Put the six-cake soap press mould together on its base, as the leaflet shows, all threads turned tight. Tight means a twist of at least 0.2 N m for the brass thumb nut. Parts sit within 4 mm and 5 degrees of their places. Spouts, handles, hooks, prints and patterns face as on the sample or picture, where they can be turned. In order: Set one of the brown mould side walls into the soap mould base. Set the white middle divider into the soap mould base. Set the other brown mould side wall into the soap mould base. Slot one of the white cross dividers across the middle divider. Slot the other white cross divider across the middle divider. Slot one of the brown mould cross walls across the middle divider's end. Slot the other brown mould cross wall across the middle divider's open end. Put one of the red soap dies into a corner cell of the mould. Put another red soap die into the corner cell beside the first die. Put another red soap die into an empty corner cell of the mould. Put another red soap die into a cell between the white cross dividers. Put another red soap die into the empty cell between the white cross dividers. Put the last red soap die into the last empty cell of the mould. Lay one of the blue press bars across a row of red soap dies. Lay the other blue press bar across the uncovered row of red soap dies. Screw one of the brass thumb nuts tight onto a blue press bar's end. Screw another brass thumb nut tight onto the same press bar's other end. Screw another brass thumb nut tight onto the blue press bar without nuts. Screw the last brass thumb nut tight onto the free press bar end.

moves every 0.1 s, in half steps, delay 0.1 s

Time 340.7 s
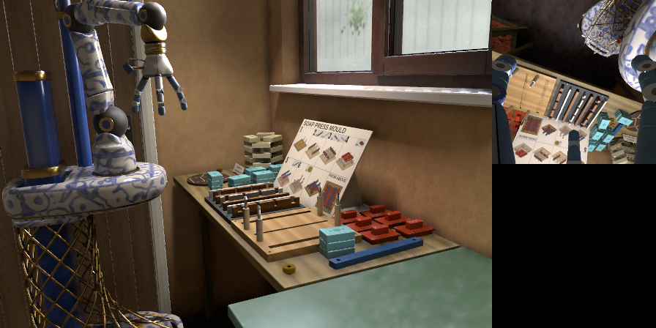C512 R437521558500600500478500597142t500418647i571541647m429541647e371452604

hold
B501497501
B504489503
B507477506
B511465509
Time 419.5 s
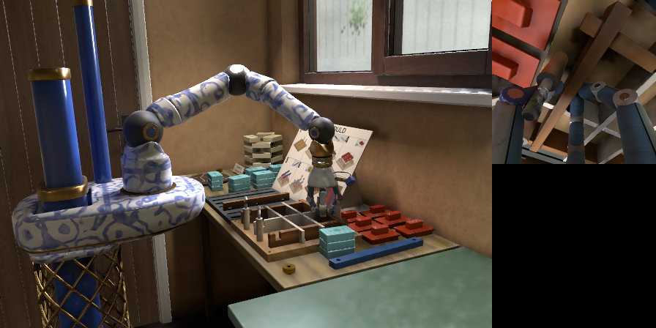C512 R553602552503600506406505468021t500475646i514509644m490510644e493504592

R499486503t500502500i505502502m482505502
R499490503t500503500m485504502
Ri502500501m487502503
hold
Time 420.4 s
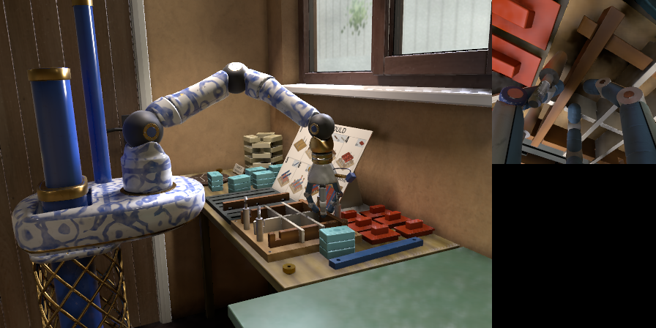C512 R553599552503600506406505467030t500477646i519511646m479512646e491501592

R500462504500486500500m490501503
R499452505499476498500m494500502
R494446506499470498500m507499499
R489450513497466499500m510499498
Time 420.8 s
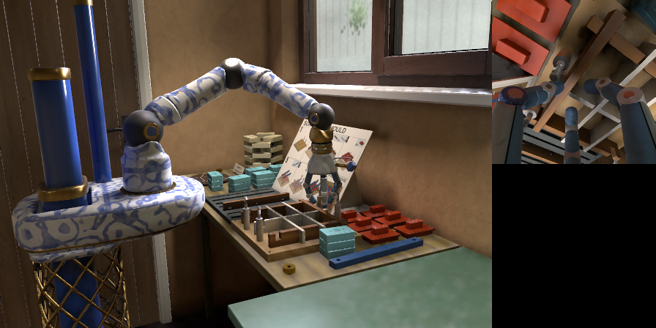C512 R553590553504600505411506455035t500477646i519511646m470513649e488496592

R485460523497464499500t500498500i502502500m507500498
R480474533497462499500
R473484541498462501500
R465498551498462501500e462484527
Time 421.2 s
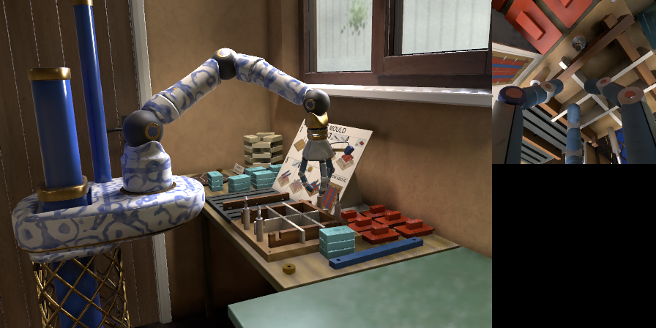C512 R550583558503600504426505433033t500476646i521512646m478512647e482490595

R462508557497464499500i501500500
R461512560497464499500
R458512559498462501500
R458512559498462501500
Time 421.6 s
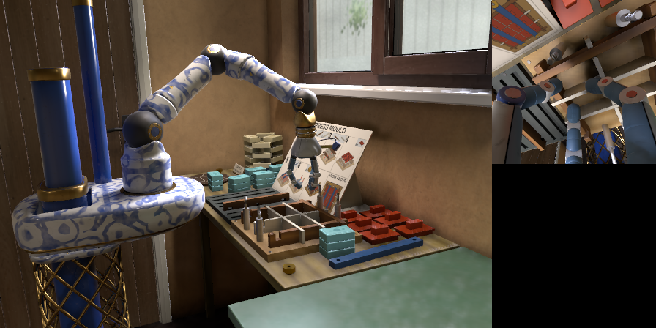C512 R542584570502600503447504416034t500475646i522512647m478512647e473486601

R459512561498464501500
R461512560498464501500
R461514560498464501500
R459512561498464501500e462492522
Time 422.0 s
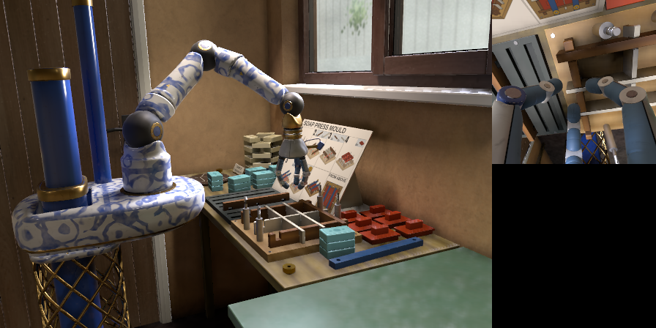C512 R533587583501600502471503404034t500475646i522512647m478512647e465483605

R458512559498462501500e461494521
R458512559500462500500e464494517
R460514558500464500500e464494514
R461512560498464501500e466494513
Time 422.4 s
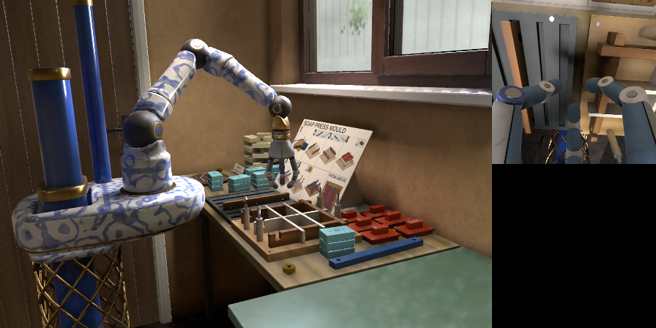C512 R525590596501600502498502400034t500475646i522512647m478512647e457482609

R461514560498464501500
R464514556498466501500
R465516551498468501500
R472520542500474500500
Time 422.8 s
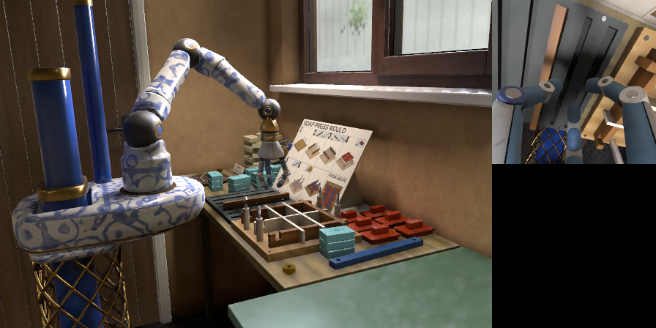C512 R517593608500600500524500403034t500475646i522512647m478512647e451482611

R477524532500480500500
R487522517500488500500
R493518509
hold
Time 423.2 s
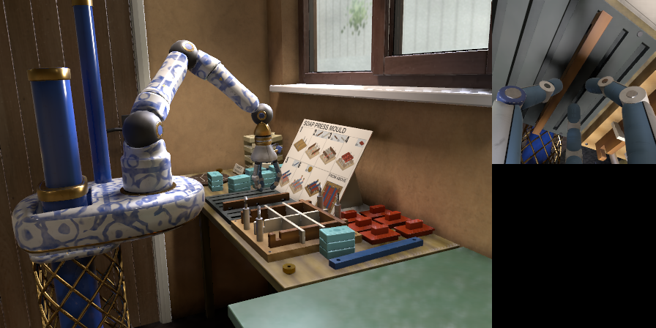C512 R513598614500600500536500407034t500475646i522512647m478512647e450483613

hold
hold
R500512500501500502500
R500524500
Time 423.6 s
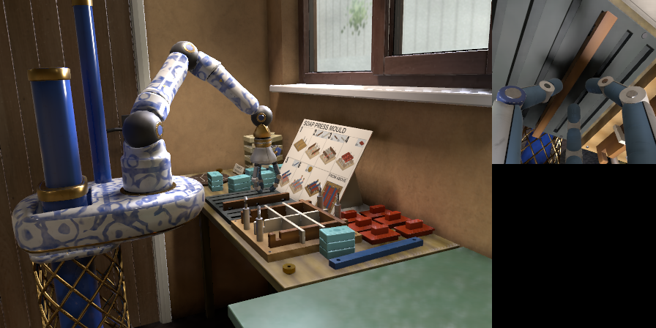C512 R513599614500600500536500407034t500475646i522512647m478512647e451484613

R500532500
R499532498
R501528497
R500522500
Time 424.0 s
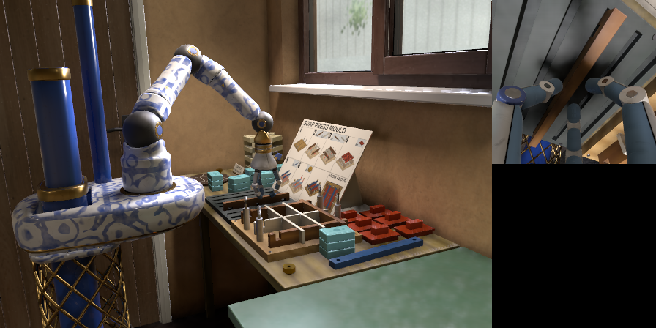C512 R513605614500600500536500407034t500475646i522512647m478512647e454487614

R500512500
R500504500
hold
Rt500502500i498499500m503498500
Rt500504500i496498500m505497500
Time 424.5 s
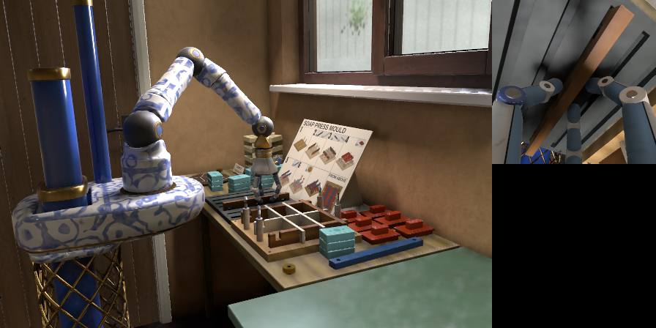C512 R513607614500600500536500407034t500475646i522512647m478512647e454488615

Rt500504500m505497500
Rt500504500i496498500m505497499
Rt500504500i496497500m505497499
Rt500504500i496497500m505497500
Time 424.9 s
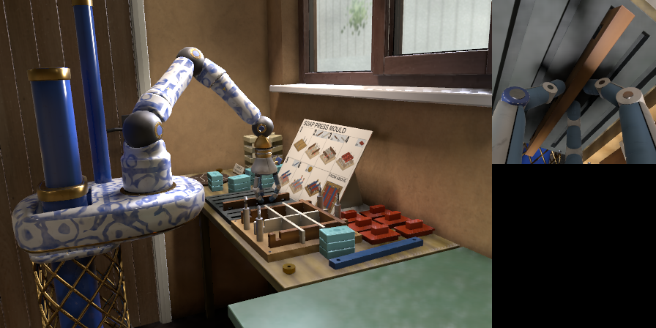C512 R513607614500600500536500407023t500480646i517510647m484509647e454488615

Rt500499500i496497500m501500500
Ri495497500m499500500
Ri495497500
Rt500509497i492495496m510494496
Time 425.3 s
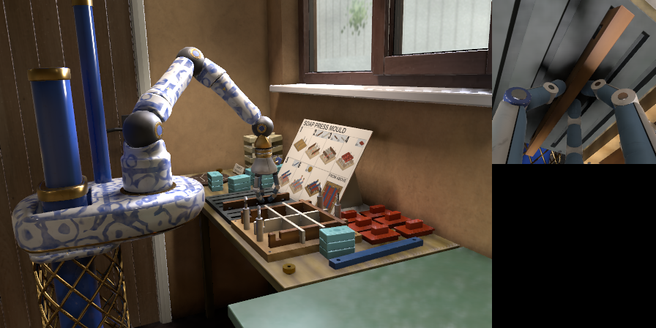C512 R513607614500600500536500407020t500479647i513508647m485509647e454488615

Rt500517493i485491490m519489490
Rt500522489i480487484m524486484
Ri484487486m517487487
Rt500521489i487486489m513486490
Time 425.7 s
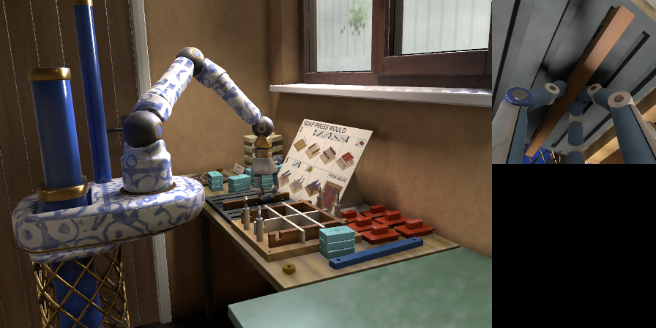C512 R513607614500600500536500407008t500482646i506507644m495507644e454488615

Rt500520490m512486490
Ri488486490
Ri488485490m511485490
R500498500
R500488500i489484490m510484490
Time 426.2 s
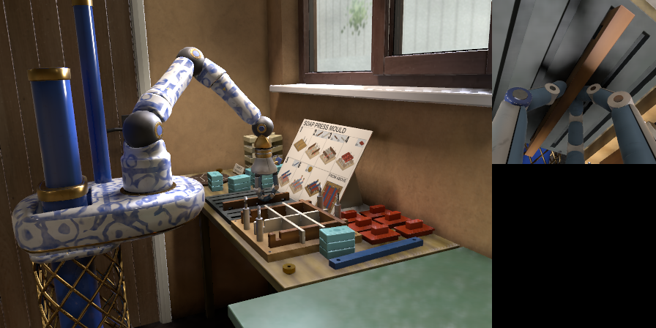C512 R513607614500600500536500407008t500481646i506506644m494506644e454488615

R500474500500498500500e486488496
R499464498500492500500e484482493
R501460497500484500500i484488487m517488487e486476488
R505454492500474500500e489470481
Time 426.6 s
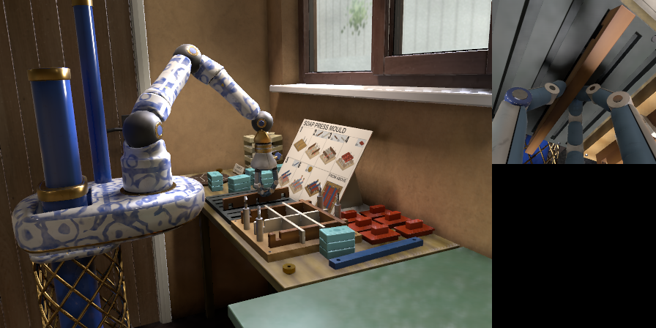C512 R513601614500600500541500409008t500481646i506506644m494506644e452484613

R507450484500468500500
R510452473500464500500
R515460463500462500500
R522472450500460500500
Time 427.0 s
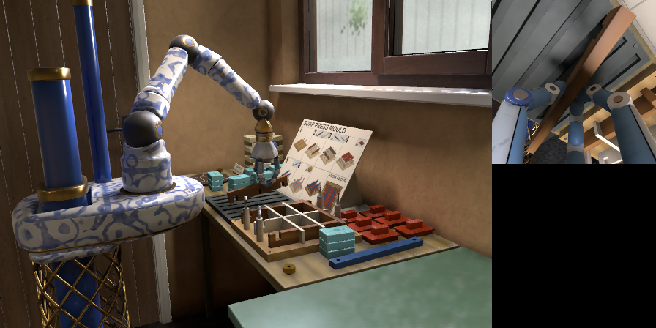C512 R515591609500600501563500422008t500482646i506507644m495507644e452477607

R527482440498460501500
R528490433498460501500
R528494430498460501500
R525494429500460500500
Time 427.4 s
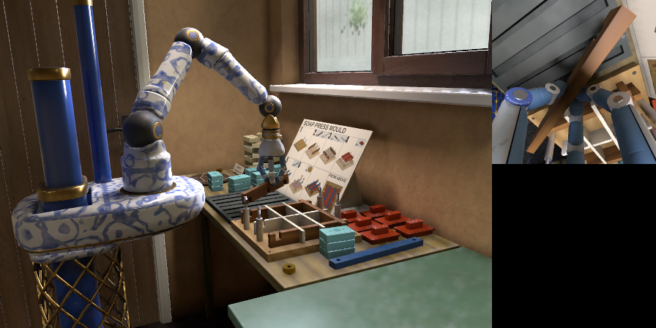C512 R520589595500600500583500444008t500482646i506507644m495507644e459474599

R519492430500460500500
R510492431500462500500e519488465
R501494432500462500500
R493494432498460501500
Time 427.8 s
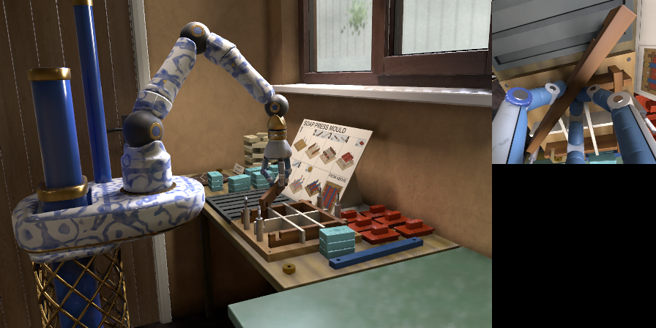C512 R523588581500600501595500469008t500482646i506507644m495507644e463471590

R485492432498460501500
R476492433500460500500
R469494435500460500500
R462494436498460501500
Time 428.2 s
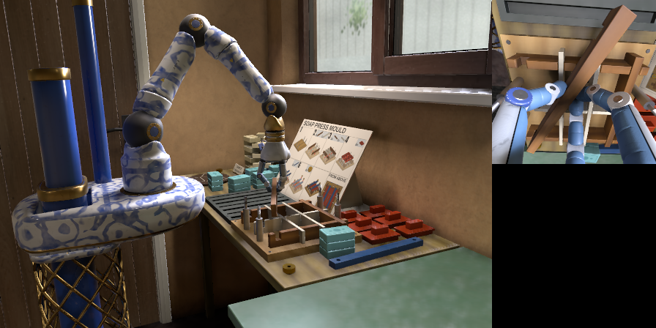C512 R518586567500600501600500498008t500482646i506507644m495507644e463465580

R460494436498462501500
R459496438498464501500
R462498444498466501500
R471504455498472501500
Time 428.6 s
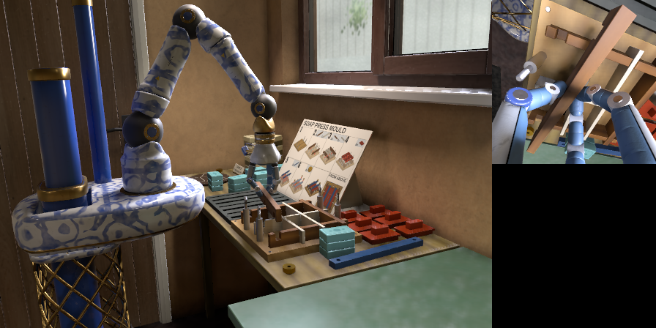C512 R510586554500600500597500525008t500482646i506507644m495507644e461461570

R477512465500478500500
R486516476500486500500
R493516488498494501500
R498510497498498501500
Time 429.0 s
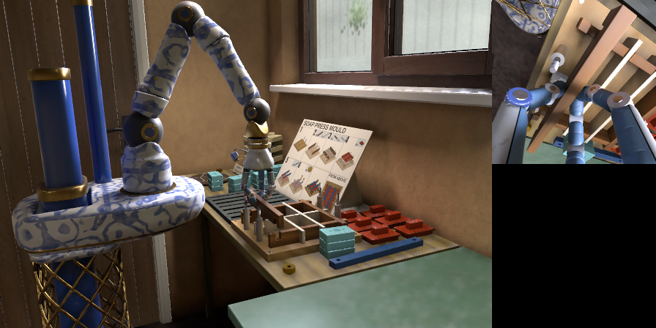C512 R506589548500600500593500536008t500482646i506507644m495507644e462461567

hold
hold
R499508503498500501500
R500518504495500503500
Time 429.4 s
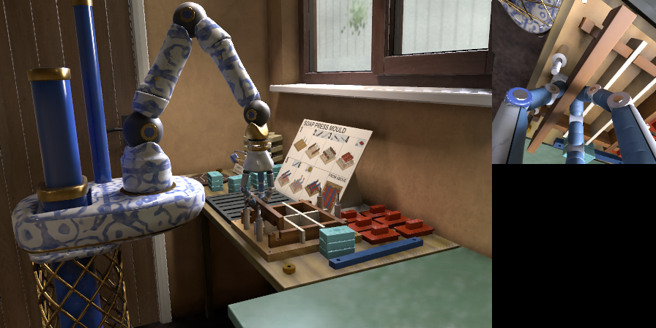C512 R506590549499600500593501536008t500482646i506507644m495507644e463461567

R500524504493500504500
R500526504493500504500
R499526503
R499524503
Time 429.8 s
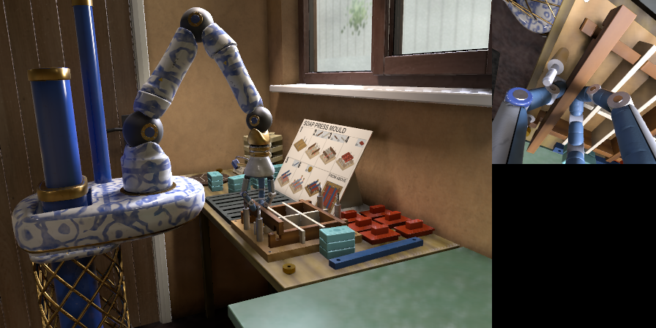C512 R506595549497600495593505536008t500482646i506507644m495507644e468465571

R500524500
R500524500
R500524500
R500522500
